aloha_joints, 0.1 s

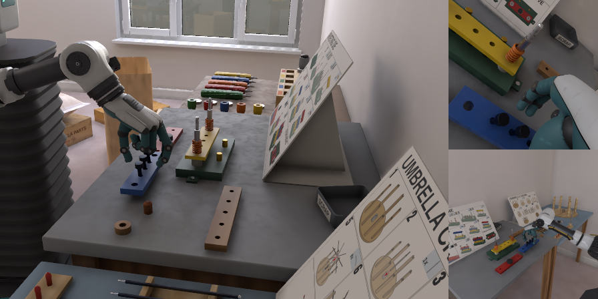R joints 20 42 93 37 -72 10, 527 -477 853, 0 1 -100, 99 -13 0, 52, tips 15 14 124, 24 80 125, 7 81 125, -10 41 66, -22 39 59. Torso joints 307. Base. Camera 675 -1300 1232, 2 92 -40, 100 -1 3
[0.357, 0.732, 1.616, 0.638, -1.262, 0.167, 0.54, 0.015, 0.014, 0.124, 0.024, 0.080, 0.125, 0.007, 0.081, 0.125, -0.010, 0.041, 0.066, -0.022, 0.039, 0.059, 0.307, 0.000, 0.000, 0.000]

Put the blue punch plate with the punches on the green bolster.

[0.341, 0.702, 1.576, 0.615, -1.213, 0.142, 0.54, 0.015, 0.013, 0.124, 0.024, 0.080, 0.125, 0.007, 0.081, 0.125, -0.010, 0.041, 0.066, -0.021, 0.039, 0.059, 0.307, 0.000, 0.000, 0.000]
